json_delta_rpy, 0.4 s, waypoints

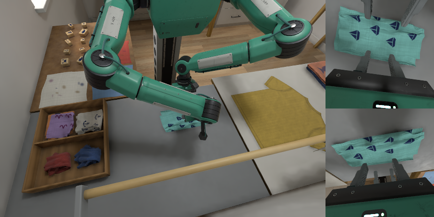R 518 -52 83, -43 0 -91, 0 -100 1, 60. L 433 -54 55, 42 0 -91, 1 -100 1, 45. Base. Camera 826 -283 719, -50 15 -85, 24 97 3

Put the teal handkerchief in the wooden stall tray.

{"right": {"position": {"x": 0.2, "y": -0.1, "z": -0.1}, "rotation": {"roll": 0.0, "pitch": -0.1, "yaw": 0.1}}, "left": {"position": {"x": 7.1, "y": 2.9, "z": -39.7}, "rotation": {"roll": 0.0, "pitch": 0.1, "yaw": 0.0}}}
